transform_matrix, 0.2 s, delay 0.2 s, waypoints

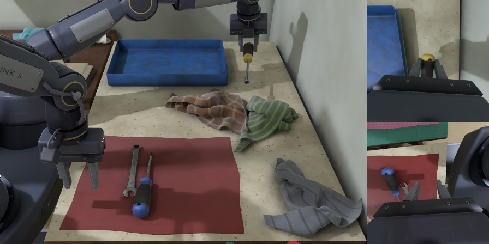R 272 -111 67, 0 0 -100, -100 -1 0, 44. L 684 482 86, 13 30 -94, 98 -15 9, 33. Base. Camera 483 -653 611, -1 81 -59, 100 1 0
right matrix: 0.007 -1.000 -0.001 0.272 -1.000 -0.007 0.003 -0.111 -0.003 0.001 -1.000 0.067; gripper: 0.044
left matrix: 0.116 0.985 0.130 0.684 0.941 -0.150 0.302 0.482 0.317 0.087 -0.945 0.086; gripper: 0.033
base: 0.000 0.000 0.000

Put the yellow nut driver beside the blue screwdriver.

right matrix: 0.007 -1.000 0.000 0.273 -1.000 -0.007 0.005 -0.111 -0.005 0.000 -1.000 0.067
left matrix: 0.114 0.984 0.133 0.669 0.942 -0.150 0.300 0.467 0.315 0.091 -0.945 0.111; gripper: 0.000
